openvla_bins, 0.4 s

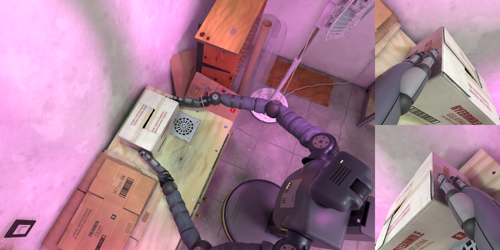R -55 -68 1370, -67 71 -23, -72 -53 45, 30, tips 55 104 74, 27 143 97, 4 155 101, -18 145 98, -40 123 85. L -152 117 1295, 18 -88 43, 96 7 -26, 31, tips 56 -104 75, 27 -144 97, 5 -155 100, -18 -145 97, -40 -123 85. Base. Camera 2161, 0 -38 -93

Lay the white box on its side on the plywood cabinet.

123 127 112 124 137 125 77 128 128 128 128 128 128 128 128 128 128 129 126 128 128 128 129 115 118 125 135 125 80 128 128 128 128 127 126 128 128 128 128 129 129 128 128 128 128 128 128
